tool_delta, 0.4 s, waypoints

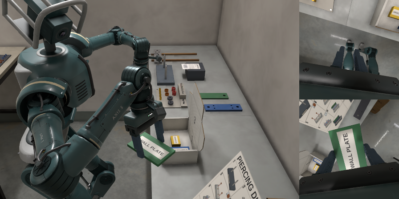R 2 550 602, 18 97 -16, -68 0 -74, 75. L -38 682 1171, 1 100 0, 6 0 -100, 25. Base. Camera 889, 0 55 84, 100 0 0

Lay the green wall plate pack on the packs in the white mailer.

R425384550510500463498 L500500500500500500500 B500500500
